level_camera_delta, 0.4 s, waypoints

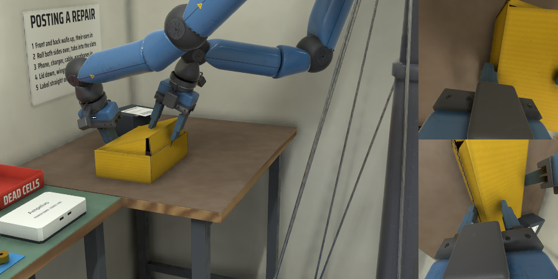R -117 389 1361, -37 92 14, -86 -39 31, 55. L -256 441 1395, 25 92 30, 92 -13 -38, 0. Base. Camera 492, 0 29 96, 100 0 0

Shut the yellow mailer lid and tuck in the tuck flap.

R508513497486501463499 L499500500 B500500500
